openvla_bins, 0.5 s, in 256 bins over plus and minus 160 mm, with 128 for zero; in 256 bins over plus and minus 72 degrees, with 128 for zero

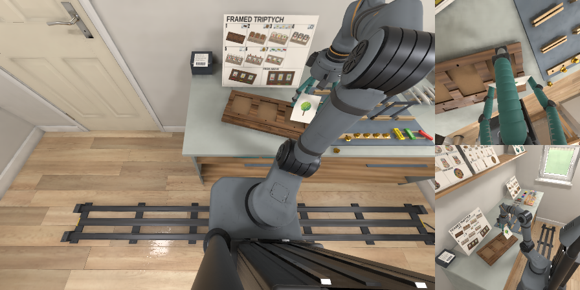R 385 -189 630, 7 44 89, 97 -23 4, 105. Base. Camera 565, 0 -47 -89

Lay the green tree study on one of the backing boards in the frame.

119 133 137 125 128 129 203 128 128 128
